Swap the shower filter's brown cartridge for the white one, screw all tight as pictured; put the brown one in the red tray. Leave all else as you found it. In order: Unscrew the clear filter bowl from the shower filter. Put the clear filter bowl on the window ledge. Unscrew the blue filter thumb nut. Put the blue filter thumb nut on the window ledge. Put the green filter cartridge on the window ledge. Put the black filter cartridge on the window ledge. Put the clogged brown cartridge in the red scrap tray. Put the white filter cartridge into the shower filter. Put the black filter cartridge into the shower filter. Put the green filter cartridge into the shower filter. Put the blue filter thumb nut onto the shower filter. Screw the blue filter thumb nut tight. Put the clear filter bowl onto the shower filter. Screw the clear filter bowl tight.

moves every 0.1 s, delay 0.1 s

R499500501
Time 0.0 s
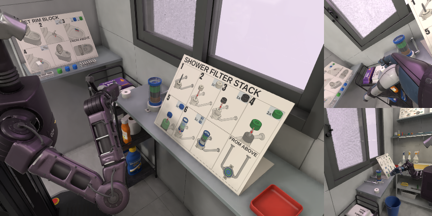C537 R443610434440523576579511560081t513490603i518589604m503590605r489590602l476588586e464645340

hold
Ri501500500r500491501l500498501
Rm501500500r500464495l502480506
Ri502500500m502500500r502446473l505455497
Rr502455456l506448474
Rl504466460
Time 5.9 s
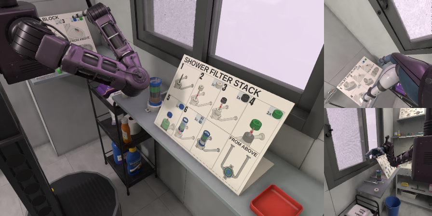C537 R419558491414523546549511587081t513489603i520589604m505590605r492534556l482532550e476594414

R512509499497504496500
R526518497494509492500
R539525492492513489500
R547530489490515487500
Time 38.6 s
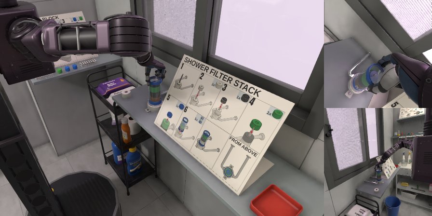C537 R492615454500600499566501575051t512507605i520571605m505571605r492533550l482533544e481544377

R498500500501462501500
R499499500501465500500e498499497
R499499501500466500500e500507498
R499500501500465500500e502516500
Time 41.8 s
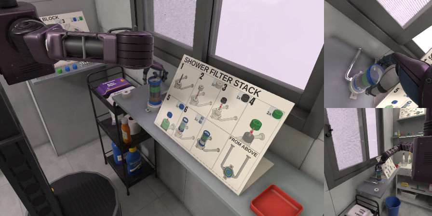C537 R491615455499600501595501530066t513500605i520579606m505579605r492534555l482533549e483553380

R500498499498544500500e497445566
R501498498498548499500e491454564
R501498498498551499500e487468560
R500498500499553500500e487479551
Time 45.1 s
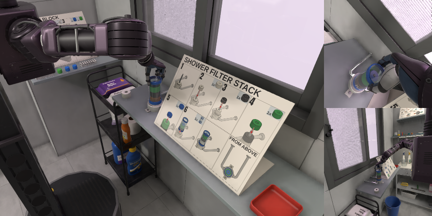C537 R492615454499600499562501578051t512509604i520573606m505572605r491534548l482534544e480545375

R498500501501462500500r500501499l500501499
R499499501500464499500e499500499
R499499501500465499500e501513500
R499499501500465500500e502519500
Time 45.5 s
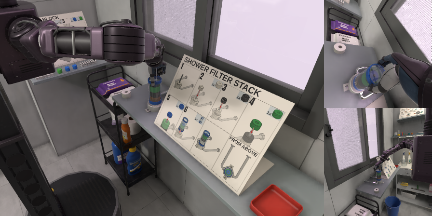C537 R492615454500600499512501599051t512508604i520572606m505572605r492535547l482535543e479546370

R499500500500462500500
R498500501500455500500
R498499501501453500500
R498499501501459500500
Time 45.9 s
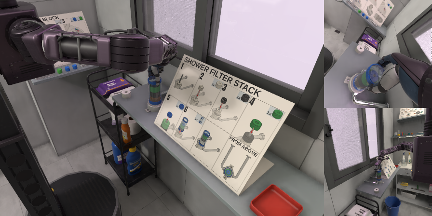C537 R492615454500600500455500589051t512508604i520572606m505572605r492535547l482535543e481553374

R499498501500470500500
R499496501500485500500
R498495500
hold
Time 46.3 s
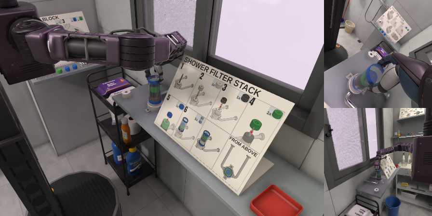C537 R492614454500600501427499568051t512508604i520572606m505572605r492535547l482535543e484555382

hold
hold
R499485501499509500500
R499470501499518500500e494484484
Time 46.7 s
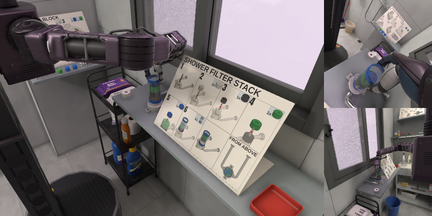C537 R492613454500600500428500569051t512508604i520572606m505572605r492535547l482535543e484555382

R498461500500522500500
R498459500501523500500
R499459500500524500500t502519498r500501499
R499461503500525500500
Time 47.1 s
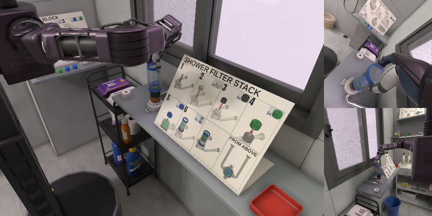C537 R492597454500600500454500589051t512508604i520572606m505572605r492535547l482535543e481548375

R497469516500528500500
R496479530500532500500e501479511
R496493537499535500500
R496503537500536500500
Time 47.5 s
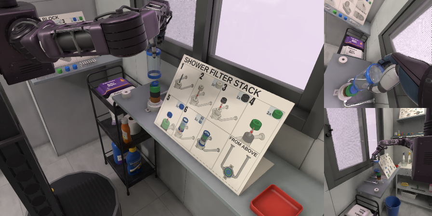C537 R491586462500600500495500600051t513508604i520572606m505572605r492536547l482535542e479541374

R495510533501536500500
R496512529501536500500
R496515529501539500500
R496517530500542500500
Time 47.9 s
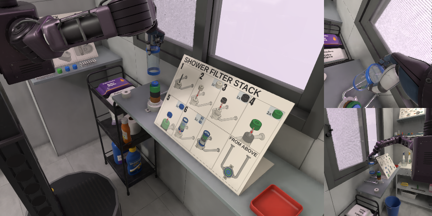C537 R490590475500600500546500589051t513508604i520572606m505572605r492536547l482535542e481534386

R496520532500546499500e503495563
R496524532500548499500e497497572
R496528531500549500500e487493579
R496531528499548500500e475490582
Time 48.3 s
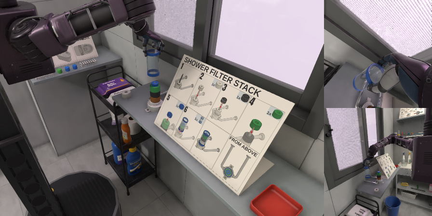C537 R489599489499600500591501542051t513508604i520572606m505572605r492536547l482535542e482532412

R496536525499548499500e469500581
R497539522499546498500e472520569
R497538515500535499500e482532547
R498533507500523499500e489529528
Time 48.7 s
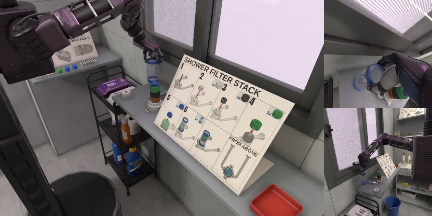C537 R488614499500600500597500477051t513508604i520572606m505572605r492536547l482535542e472533443

R499523501500511499500
R498514500500504500500
R498506500
hold
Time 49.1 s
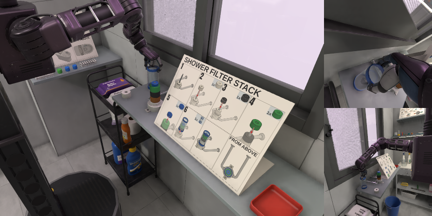C537 R488623500500600500593500462051t513508604i520572606m505572605r492536547l482535542e469542451

hold
Rt501514499i499493500m500493500
Rt500505500i500498500m500498500
R499500500500501499500t500499500i500501500m500501500
R499499500t500497500i500503500m500503500
R499492500t500495500i500505500m500505500
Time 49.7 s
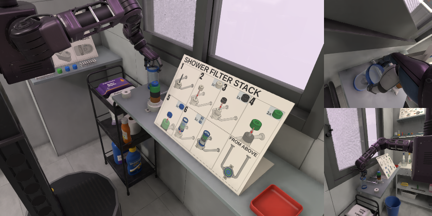C537 R488623500500600500592500462054t513506605i520573606m505573605r492536547l482535542e469543452

R499485500t500490500i500509500m500509500r500498502l500499503
R498481500500499500500t500493500i500505500m500506500r500498505
R498484500m500503500r500499504l501498505e497485498
R499490500r500500506l500500503e496489501
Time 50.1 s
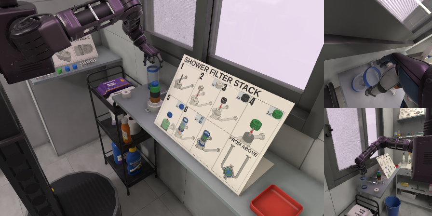C537 R488617500500600500593500462070t513498605i520581606m505581605r492534550l482534545e469540450

Rt500501500r500500504l500500503
Rr500500504l500500501
Rl500500501
Rl500500501
hold
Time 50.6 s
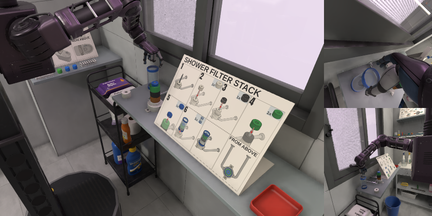C537 R488616500500600500593500462069t513499605i520580606m505581605r492534555l482534549e468537451

R498499499
Rl501499501
hold
hold
R500493484500502500500t500511500i500490500m500488500
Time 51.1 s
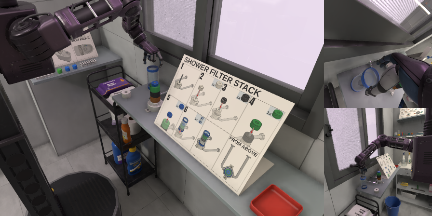C537 R488616500500600500593500462069t513499605i520580606m505581605r492534555l482533550e468537450

R501488466500505500500
R503486449500508500500t500511500i500490500m500488500e513475466
R504488440500511500500t500503500i500497500e504465467
R504492434500513500500t500503500i500497500e501465466
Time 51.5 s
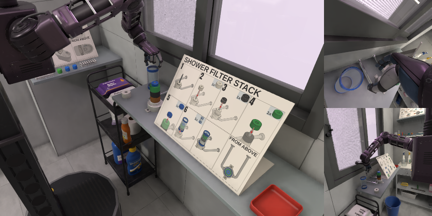C537 R489611484500600500589500455047t513510605i520570606m505568605r492534555l482533550e472530441

R504495434499514501500t500501500i500500499e505476462
R504503442499512501500t500508499i500496499m500496499r500500499l500500499e511491463
R503511454499508500500t500502500i500499500m500498500r500499500l500499500e514505467
R501516474499504500500t500509499i500495500m500496499r500500499l500500499e512513482
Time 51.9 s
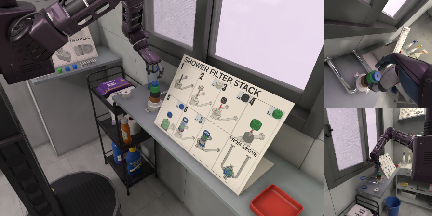C537 R491611458500600501580500440040t513514604i520567605m505565605r492534555l482533549e474520426

R499517491t500498500i500499500m500502500r500500501l500500501e508515496
R498511500
hold
Ri500501500
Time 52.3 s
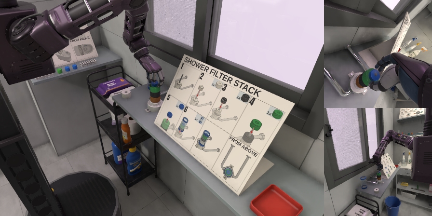C537 R492617454500600500579500439039t513514604i520565605m505566605r492534556l482533550e478525422

hold
Rt500505500i500495500m500496500
Ri500495500
Rm500495500
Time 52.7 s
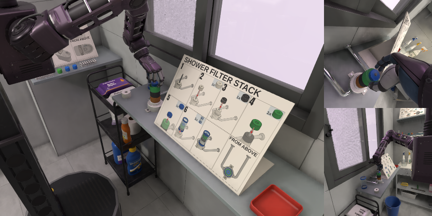C537 R492617454500600500579500438037t513515604i520564605m505564605r492534556l482533550e478525422

R499499501500499500500t500504500i500495500m500496500
Rt500504500m500496500
Ri500496500m500496500
R499500500t499504500i499500500m500496500
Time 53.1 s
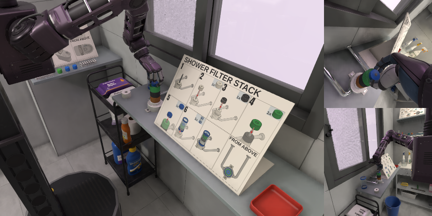C537 R492617454500600500579500439027t513519604i520559605m505559605r492534556l482533550e478525422

R499500500500499500500t499499500i500501500m500496500
Rt499500500i500499500m501500500
Rt501508498i500495499m500497499r500500499l500500499
R499500500500497500500t501516496i499492498m500495498r500500497l500500498
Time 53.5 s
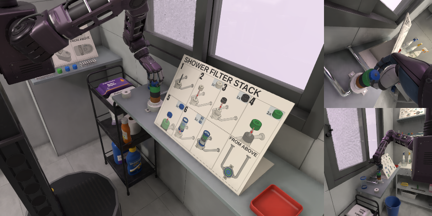C537 R492617454500600500580500440026t513519605i520559605m505557605r492534556l482533550e478525422

R498499501500486500500t501511498i499495499m500497499l501500498e503501490
R499499500500473499500t501512498i499495499m500496499l501500498
R499499500500461500500t501513497i499494499m500495498r500500498l501500498e508505467
R499499500500454500500t501514496i500493498m500494498r500500498e510511453
